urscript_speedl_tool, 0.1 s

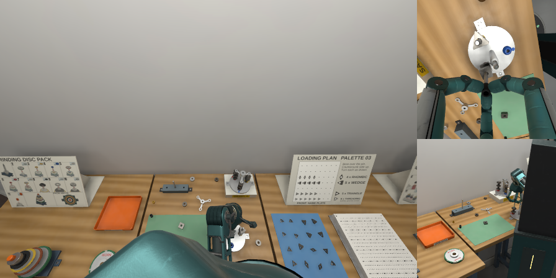R 88 772 209, 0 100 -1, -80 0 -60, 9, tips 0 -14 135, 11 6 136, -10 6 135. Base. Head 50 46. Camera 1729, 0 72 69, 100 0 0

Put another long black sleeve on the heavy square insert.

speedl(in_tool([0.003, 0.002, 0.061, 0.00, 0.00, 0.00]), a=5)
rq_move(255)
set_thumb([0.000, 0.000, 0.000])
set_index([0.000, 0.000, 0.000])
set_middle([0.000, 0.000, 0.000])
set_base([0.000, 0.000, 0.00])
set_head([0.00, 0.00])
